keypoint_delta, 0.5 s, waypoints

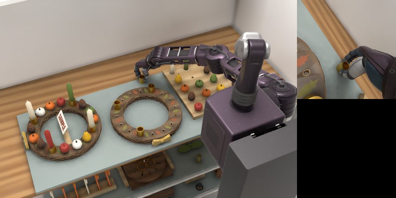R -42 1170 1263, 0 100 0, -69 0 72, 22, tips 13 22 104, 20 56 105, 6 57 105, -8 34 54, -18 33 48. Base. Camera 2074, -1 72 69, 100 1 0

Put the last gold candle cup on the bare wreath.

R529428453490499510511499489t503524491i498486495m499489495r500500497l500500497 B500500500
